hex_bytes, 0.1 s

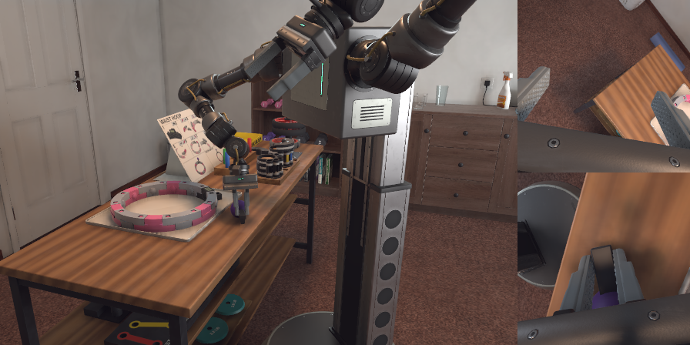R -56 556 1286, 7 93 -36, -98 0 -19, 22. L 8 76 741, -74 66 -11, -33 -21 92, 110. Base. Camera 597, 0 31 95, 100 0 0

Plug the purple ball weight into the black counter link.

8367FE777800800800FFE800800800800800800000800800800
